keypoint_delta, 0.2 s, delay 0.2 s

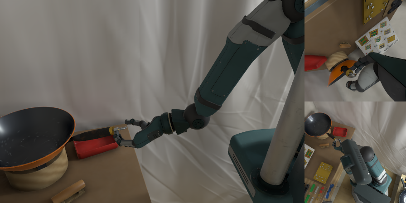R -88 462 586, -78 12 62, -54 38 -75, 35, tips 15 22 124, 24 72 125, 7 72 125. Base. Camera 1468, 0 52 85, 100 -1 0

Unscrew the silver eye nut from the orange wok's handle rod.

R483447508547637479518565488t500500500i500500500m500500500 B500500500
